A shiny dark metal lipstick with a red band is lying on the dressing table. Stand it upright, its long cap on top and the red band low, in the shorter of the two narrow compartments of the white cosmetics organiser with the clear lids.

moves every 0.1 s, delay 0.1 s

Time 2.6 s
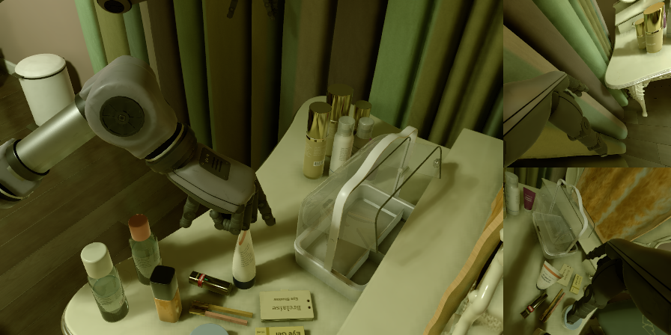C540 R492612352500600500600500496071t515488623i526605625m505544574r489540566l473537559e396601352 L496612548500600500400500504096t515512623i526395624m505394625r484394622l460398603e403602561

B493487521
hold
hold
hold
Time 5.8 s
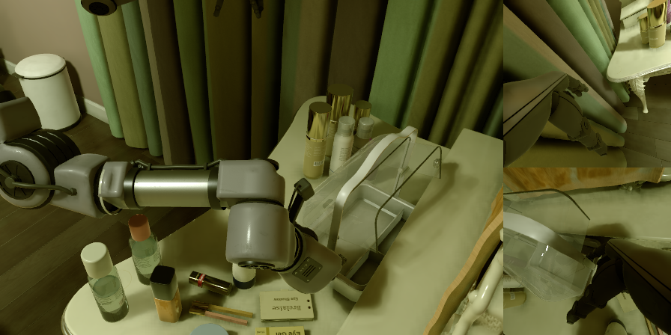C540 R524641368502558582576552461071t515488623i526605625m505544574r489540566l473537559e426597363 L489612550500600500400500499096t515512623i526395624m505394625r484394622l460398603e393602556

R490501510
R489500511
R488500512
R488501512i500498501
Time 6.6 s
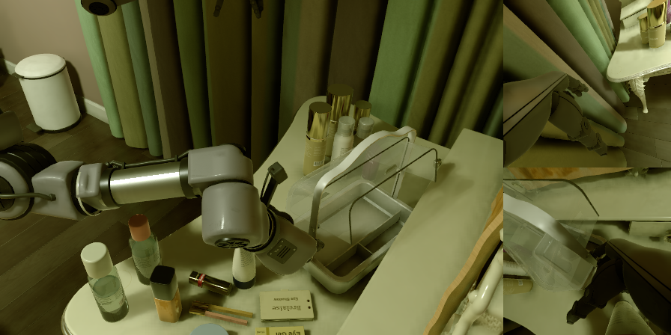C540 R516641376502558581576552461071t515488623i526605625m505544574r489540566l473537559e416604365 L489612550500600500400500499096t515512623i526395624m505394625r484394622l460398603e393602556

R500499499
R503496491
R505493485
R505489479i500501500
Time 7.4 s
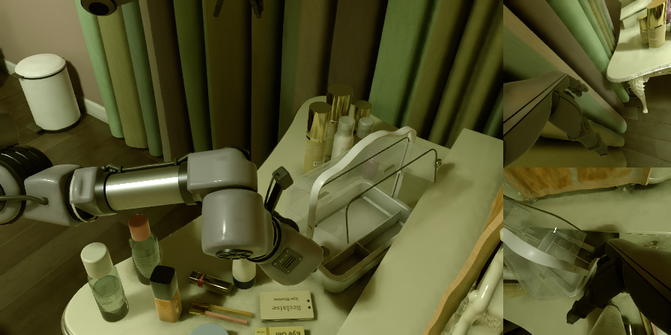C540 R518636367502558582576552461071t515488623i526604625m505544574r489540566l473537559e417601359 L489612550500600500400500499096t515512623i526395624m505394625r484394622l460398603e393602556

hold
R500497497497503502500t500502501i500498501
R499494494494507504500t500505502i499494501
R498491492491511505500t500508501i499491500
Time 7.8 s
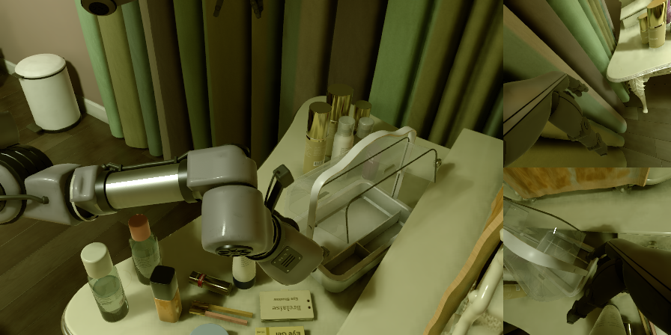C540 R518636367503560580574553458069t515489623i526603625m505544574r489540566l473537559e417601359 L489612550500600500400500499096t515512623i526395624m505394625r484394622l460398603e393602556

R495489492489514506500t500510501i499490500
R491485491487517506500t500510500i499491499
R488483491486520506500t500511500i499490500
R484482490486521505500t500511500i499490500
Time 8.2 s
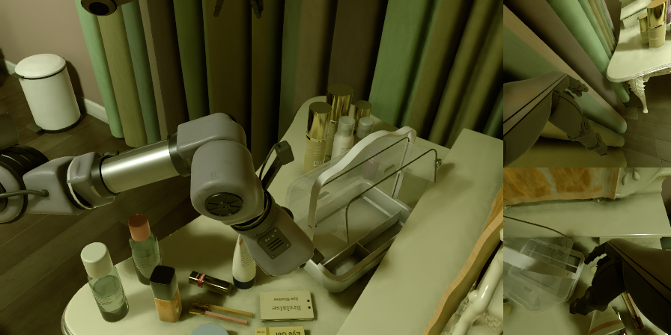C540 R515631362514573567558549435051t515501625i524590625m505544574r489540566l473537559e415603362 L489612550500600500400500499096t515512623i526395624m505394625r484394622l460398603e393602556

R480482491487522505500t500511500i499489500
R475482491487523504500t500511500i499489500
R473483492487524504500t500510500i499489500
R470485493488524504500t500509500i500495500
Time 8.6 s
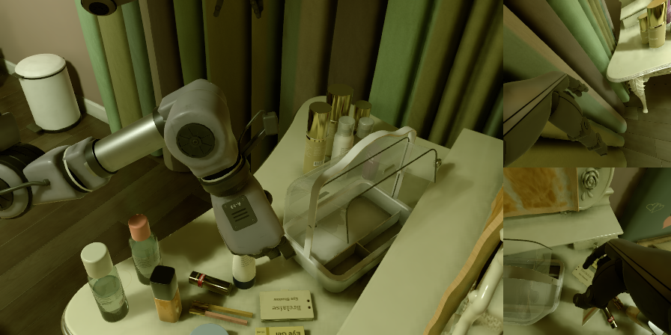C540 R507624357528585545530537412031t515514625i523576626m505544574r489540566l473537559e412607368 L489612550500600500400500499096t515512623i526395624m505394625r484394622l460398603e393602556

R469488494489524503500t500507500i500495500
R466494494489524503500t500502499i499494499
R465501495489525503500t501519495i498475493m500500498r500500498l500501498
R467510498489525504500t500501500i500499500m500500501r500501500l500501500
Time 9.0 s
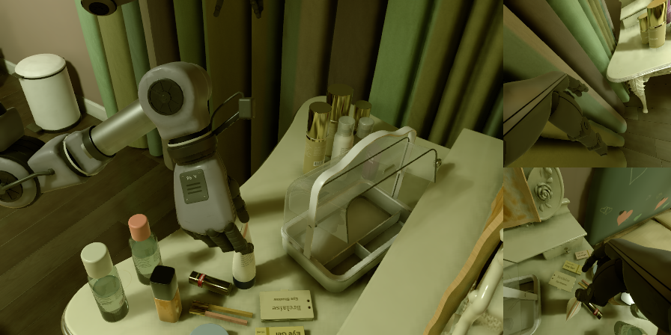C540 R494620354536591520497523403019t515522624i522568625m505544574r489540566l473537559e409612378 L489612550500600500400500499096t515512623i526395624m505394625r484394622l460398603e393602556

R471519501489525504500t500504500i500498500m500500501r500501500
R479532505489525504500t499493502i501513503m500500501r500500501l500500501
R486542509489524504500
R494546513490520504500
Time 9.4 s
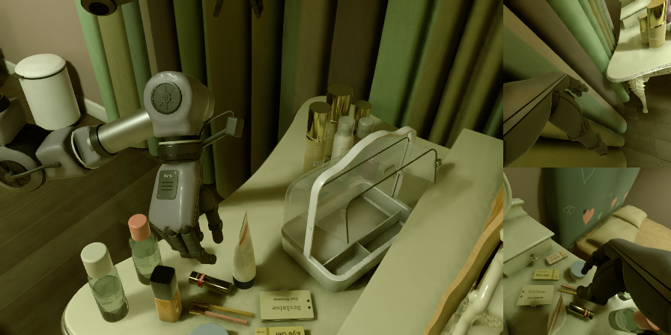C540 R484629353534594493462507408014t515526624i522566625m505544575r489541566l473538559e404615391 L489612550500600500400500499096t515512623i526395624m505394625r484394622l460398603e393602556

R499544515492515503500
R502528510495508501500
R501510503498503500500
hold
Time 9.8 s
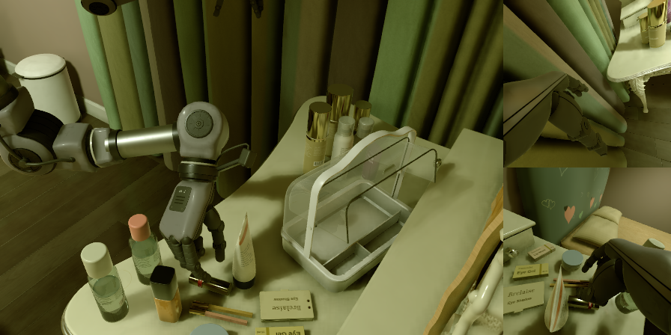C540 R483643357529593478446497416017t515524624i522569625m505544574r489540566l473538559e404615401 L489612550500600500400500499096t515512623i526395624m505394625r484394622l460398603e393602556

hold
R503520509501500500500
R505540515502500500500
R503544514
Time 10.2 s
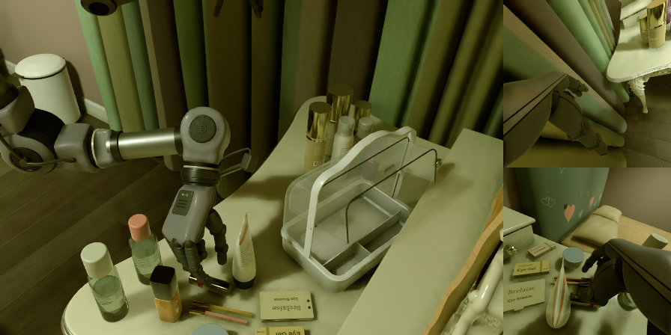C540 R484649359528593479445497416017t515524624i522569625m505544574r489540566l473538559e404615402 L489612550500600500400500499096t515512623i526395624m505394625r484394622l460398603e393602556

R501533505
R500522500
R500514499
R500507500
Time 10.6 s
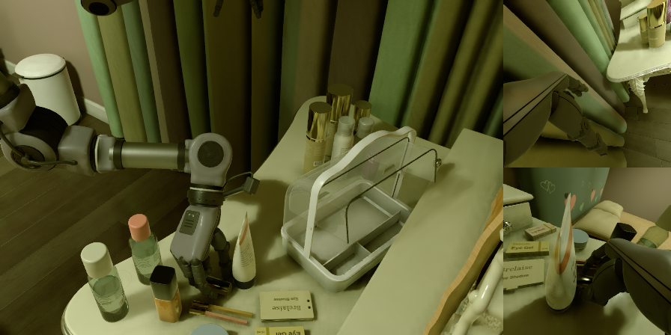C540 R484661361528594479445498416017t515524624i522569625m505544574r489540566l473538559e404615404 L489612550500600500400500499096t515512623i526395624m505394625r484394622l460398603e393602556

hold
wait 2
Rt500502500i500498500
Rt500504500i499497500
hold
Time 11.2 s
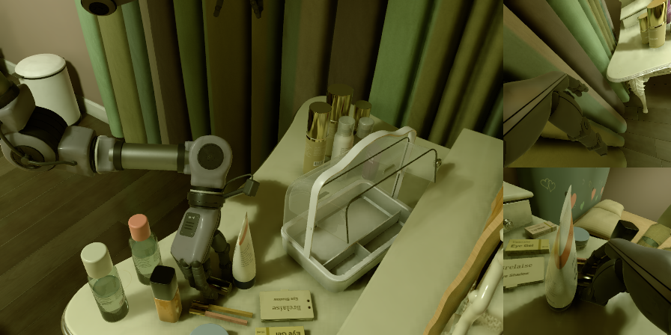C540 R485662362529594480446499416016t515525624i522568625m505544574r489540566l473538559e404615403 L489612550500600500400500499096t515512623i526395624m505394625r484394622l460398603e393602556

Ri499496500
Rt500504500
Rt500504500i499496500
Ri499496500
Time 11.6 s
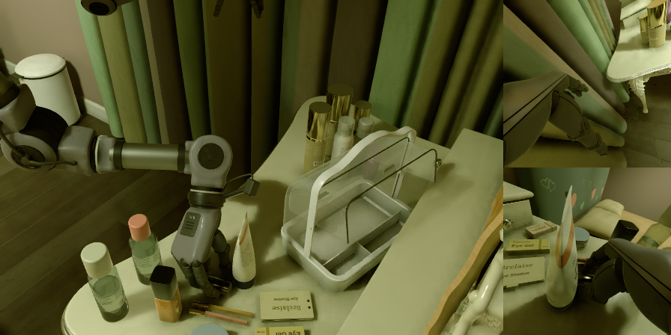C540 R485662362529594480446499416012t515526624i522564625m505544574r489540566l473538559e404615403 L489612550500600500400500499096t515512623i526395624m505394625r484394622l460398603e393602556

Rt500505500i500496500
Rt500505500i500496500
Rt500502500i500499500
R499500499t500502499m500500499r500500499
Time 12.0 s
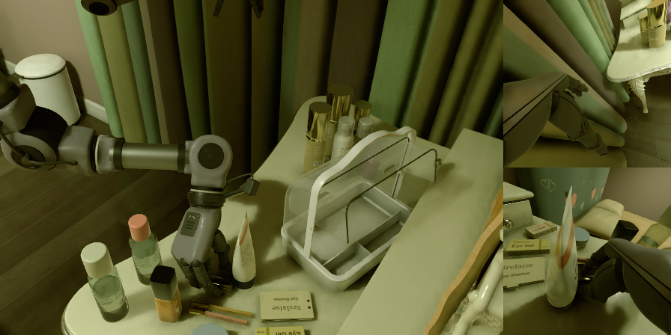C540 R485662362529594480446499416009t515527625i522561626m505544574r489540566l473538559e404615403 L489612550500600500400500499096t515512623i526395624m505394625r484394622l460398603e393602556

R498494499l500500499
R498487499m500500498
R499481500r500500499
R498480501
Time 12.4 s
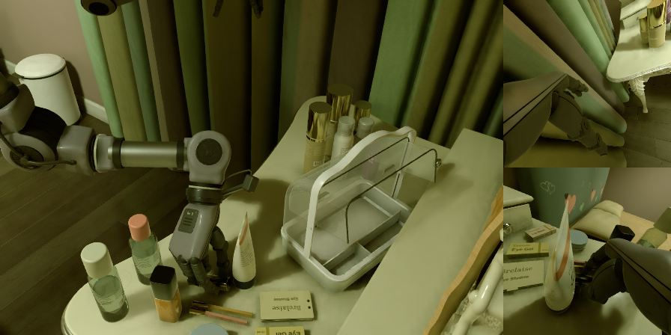C540 R484658361529594480445498416009t515528624i522562626m505544573r489540565l473538559e404615403 L489612550500600500400500499096t515512623i526395624m505394625r484394622l460398603e393602556

R497482501
R496485501
R496488502i500498499
R497492501
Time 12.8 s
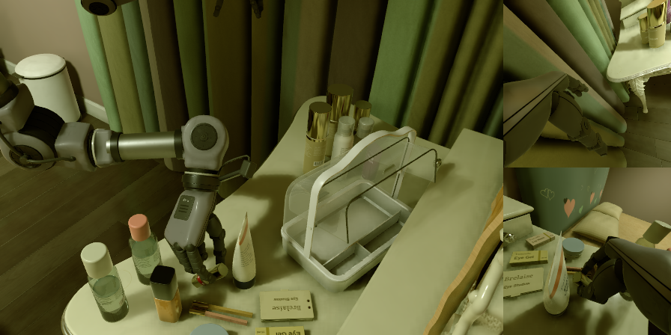C540 R483651362529594480445498416009t515528624i522561626m505544572r489540564l473538558e403615404 L489612550500600500400500499096t515512623i526395624m505394625r484394622l460398603e393602556

R499497501
Rt501502500
hold
hold
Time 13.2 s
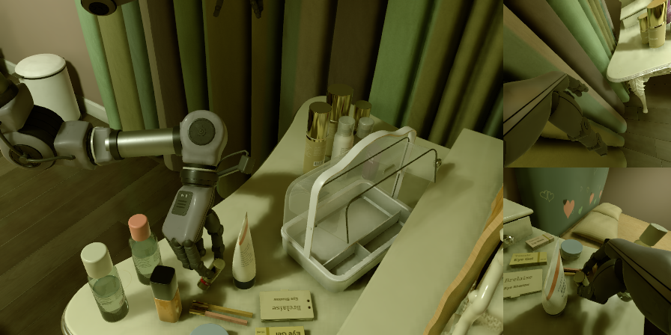C540 R482650362529594480445498416009t515528624i522561625m505544572r489540564l473538558e403615405 L489612550500600500400500499096t515512623i526395624m505394625r484394622l460398603e393602556

hold
R500477495501497499500t500504499i500496499m500500499r500500499l500500499
R500458489503493498500t500505499m500500498r500500498l500500498
R503457476505486496500m500500497r500500497
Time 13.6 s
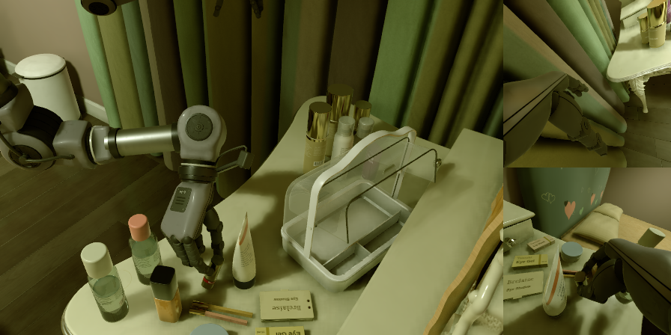C540 R482644361530594481448500415008t515529624i522561625m505544572r489540564l473538558e403615404 L489612550500600500400500499096t515512623i526395624m505394625r484394622l460398603e393602556

R507474465507480495500l500500498
R513489463508475494500i500496499m500500498r500501498
R518498469508474493500
R524504479508474492500
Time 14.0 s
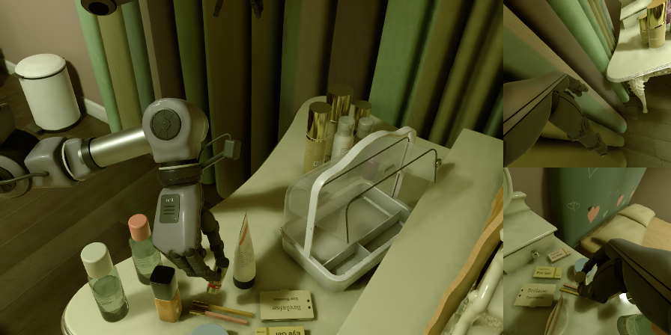C540 R487635349539592501475512404007t514529624i522561625m505544569r489541561l473538556e399616389 L489612550500600500400500499096t515512623i526395624m505394625r484394622l460398603e393602556

R527507486509475492500
R529507492509476491500
R529506496510476491500
R529506499510477490500
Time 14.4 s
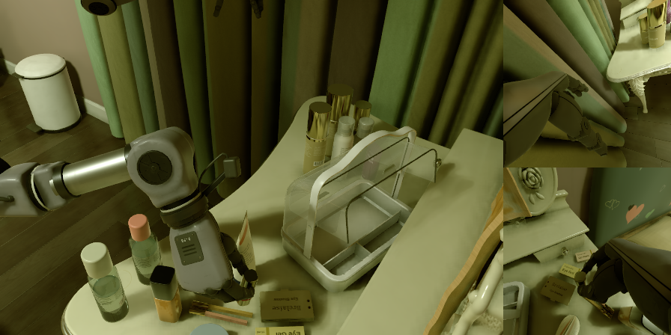C540 R498637345545585527511524404007t514529624i522560625m505544569r488541561l473538556e395613369 L489612550500600500400500499096t515512623i526395624m505394625r484394622l460398603e393602556

R529505499511477489500
R528504498511478488500
R527504496511478487500
R523503496511480485500
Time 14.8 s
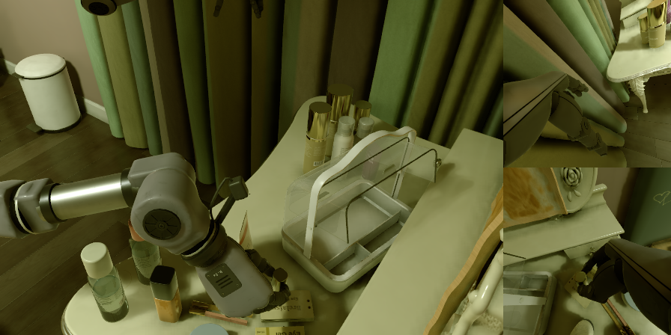C540 R510638346543573553546533418007t514529624i522560625m505544569r488541561l473538556e396607357 L489612550500600500400500499096t515512623i526395624m505394625r484394622l460398603e393602556

R521502496511481484500
R516501497510484484500
R514500498509486484500
R510500501508489484500
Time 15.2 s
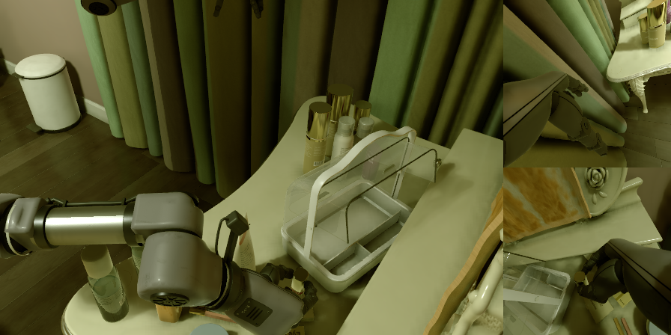C540 R517638345540555573572531438007t514529624i522560625m505544569r488541561l473538556e400601348 L489612550500600500400500499096t515512623i526395624m505394625r484394622l460398603e393602556

R509499503508491483500
R506499505507493484500
R506498506507494484500
R506499508506495484500
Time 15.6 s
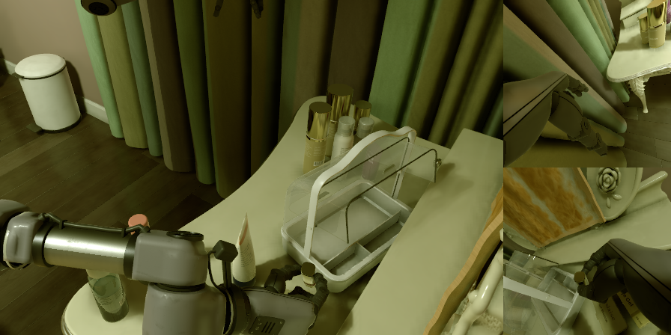C540 R521637347541537584585518451007t514529624i522560625m505544569r488541561l473538556e404598345 L489612550500600500400500499096t515512623i526395624m505394625r484394622l460398603e393602556

R507500511505497483500
R510504515505499484500
R514508519504501484500
R519510522502503487500
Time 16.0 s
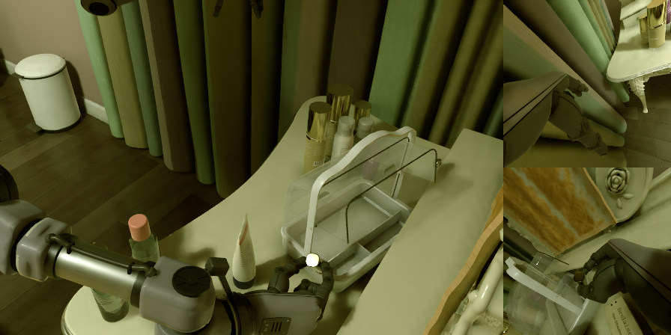C540 R524637352544521587589502454007t514529624i522560625m505544569r488541561l473538556e410597347 L489612550500600500400500499096t515512623i526395624m505394625r484394622l460398603e393602556

R521511522501504490500
R514508515
R505503506500501498500t502504499m500500499l500501499
hold
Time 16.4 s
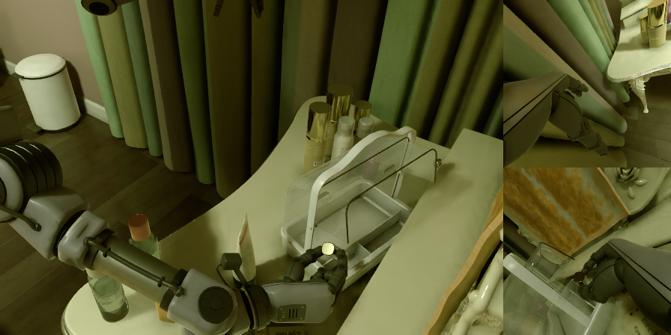C540 R531640360550514586587492451007t514529624i522560625m505544569r488541561l473538556e422596355 L489612550500600500400500499096t515512623i526395624m505394625r484394622l460398603e393602556

hold
hold
hold
hold
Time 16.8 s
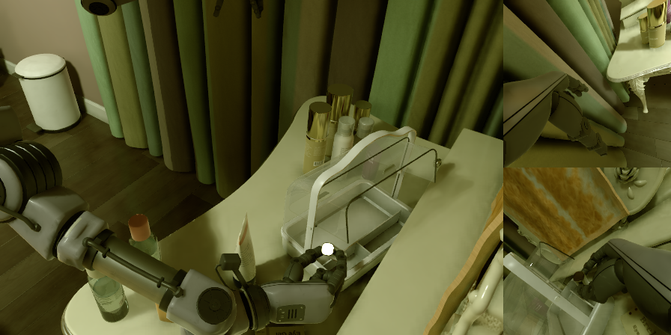C540 R531640359550514585587492451007t515529624i522561625m505544568r488541561l473539555e422596355 L489612550500600500400500499096t515512623i526395624m505394625r484394622l460398603e393602556

hold
hold
R501502502496500505500
R502504504491501509500
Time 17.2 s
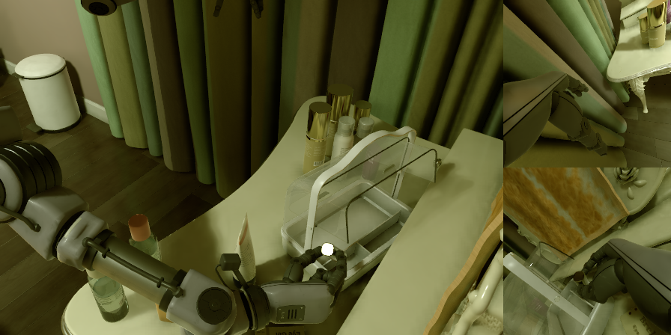C540 R531641359550515585587492451007t515529624i522561625m505544568r488541561l473539555e421596355 L489612550500600500400500499096t515512623i526395624m505394625r484394622l460398603e393602556

R503504505489502511500
R504503505489502511500
R505502504489501511500
R506504504489501512500
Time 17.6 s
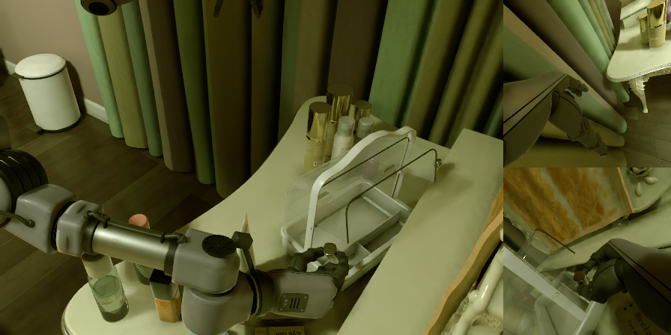C540 R532643361547535581587498450007t515529624i522561625m505544568r488541561l473539555e415601357 L489612550500600500400500499096t515512623i526395624m505394625r484394622l460398603e393602556

R507506505490500512500
R507506505490500512500
R507506505490501512500
R507507506489501512500
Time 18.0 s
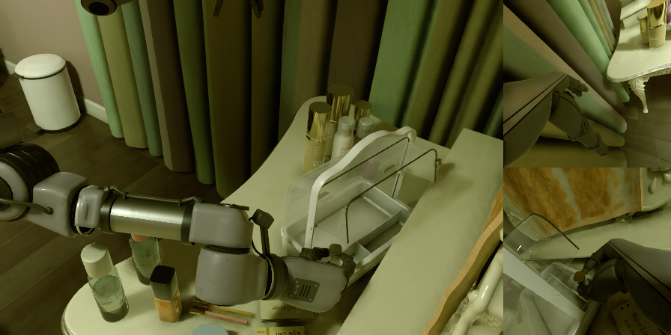C540 R534646363540553574586506450007t515529624i522561625m505544568r488541561l473539555e417603362 L489612550500600500400500499096t515512623i526395624m505394625r484394622l460398603e393602556

R507508506490500512500t500503500
R507508505491500511500
R505505503494500507500
Rt501505499i500495499
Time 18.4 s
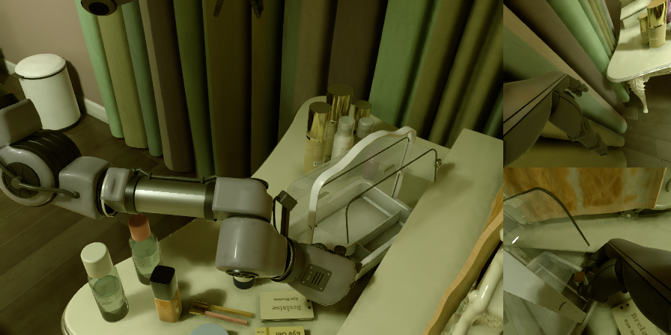C540 R537649365531568567585513448008t515529625i522560625m505544568r488541561l473539555e423602369 L489612550500600500400500499096t515512623i526395624m505394625r484394622l460398603e393602556

hold
hold
Rt500504499i500497499
Rt500501500i500499500
Rt500499500i500501500
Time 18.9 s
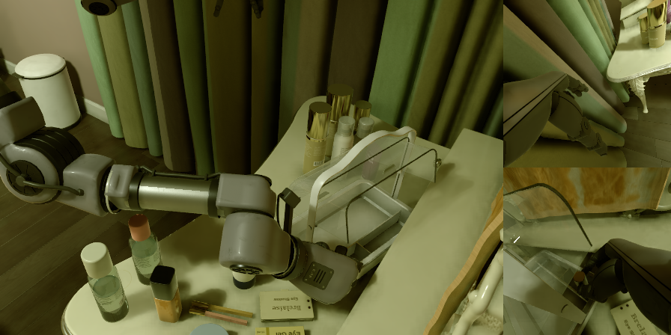C540 R537649365530569566584513448007t515529625i522560626m505544568r488541561l473539555e424602370 L489612550500600500400500499096t515512623i526395624m505394625r484394622l460398603e393602556

hold
Rt500499500i500501500
Rt500499500i500501500
Rt500497500i500503500
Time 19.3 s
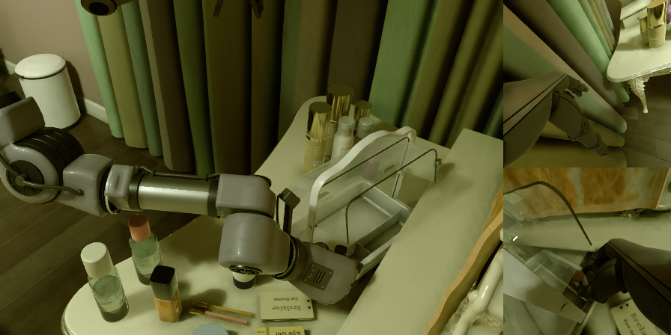C540 R537650365530569566584513448010t515528625i522562626m505544568r488541561l473539555e424602370 L489612550500600500400500499096t515512623i526395624m505394625r484394622l460398603e393602556

Rt500494500i501507500m500500502r500500502l500499501
Ri501508500m500500504r500499503l500499503
Rt500497500m500500505r500499504l500499504
Rm500500504r500499503
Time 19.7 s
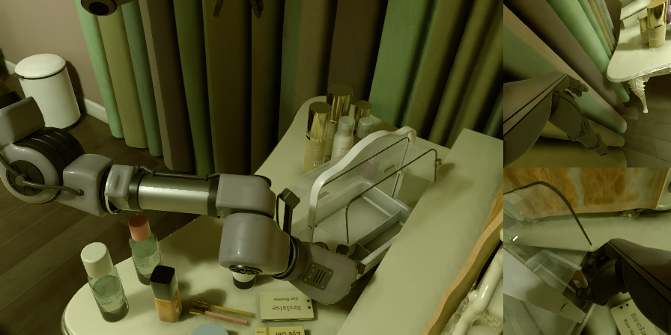C540 R537650365530569566584513448018t515522625i522569626m505544570r489541563l473538557e424602370 L489612550500600500400500499096t515512623i526395624m505394625r484394622l460398603e393602556

hold
R500499499m500500502r500500501l500500501
R498494496m500500501r500500501
R495488492
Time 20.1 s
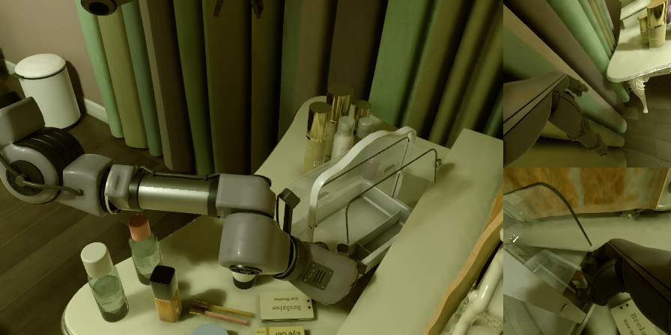C540 R537649365530569566584513448019t515522625i523570626m505543574r489540565l473538559e424602370 L489612550500600500400500499096t515512623i526395624m505394625r484394622l460398603e393602556

R492483486
R489479482
R486477477
R483476472
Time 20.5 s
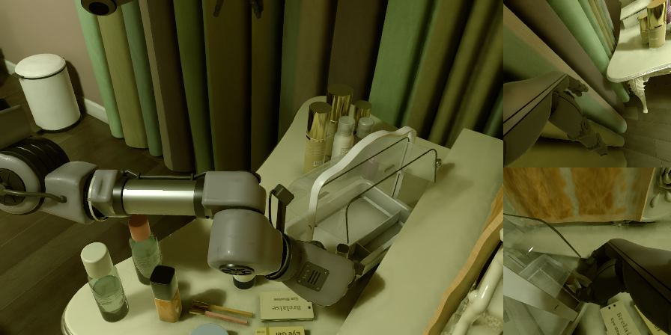C540 R533642359530569566584513448019t515522625i523570626m505543574r489540566l473538559e420602365 L489612550500600500400500499096t515512623i526395624m505394625r484394622l460398603e393602556

R481475468
R481475470
R488484482
hold
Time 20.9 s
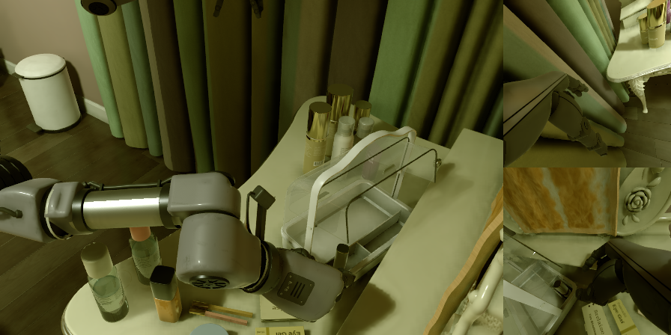C540 R526632347530569565584513448019t515522625i523570626m505543574r489540566l473538559e412600353 L489612550500600500400500499096t515512623i526395624m505394625r484394622l460398603e393602556

hold
R501500501
hold
hold
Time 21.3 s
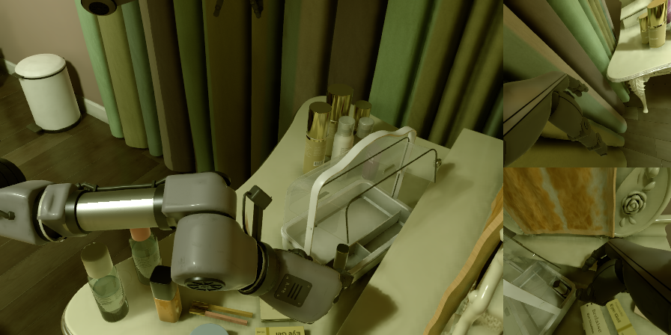C540 R525632346530569566584513448019t515522625i523570626m505543574r489540566l473538559e411599351 L489612550500600500400500499096t515512623i526395624m505394625r484394622l460398603e393602556

hold
hold
hold
hold
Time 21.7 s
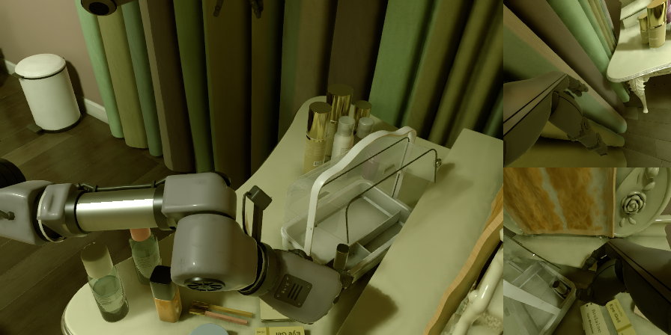C540 R525632346530569566584513448019t515522625i523570626m505543574r489540566l473538559e411599351 L489612550500600500400500499096t515512623i526395624m505394625r484394622l460398603e393602556

hold
hold
hold
hold
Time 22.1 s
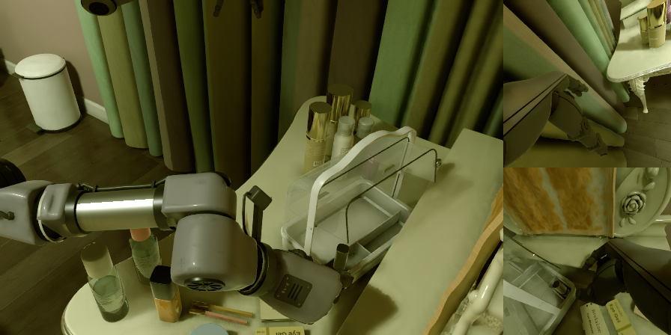C540 R525631346530569566584513448019t515522625i523570626m505543574r489540566l473538559e411599351 L489612550500600500400500499096t515512623i526395624m505394625r484394622l460398603e393602556

done
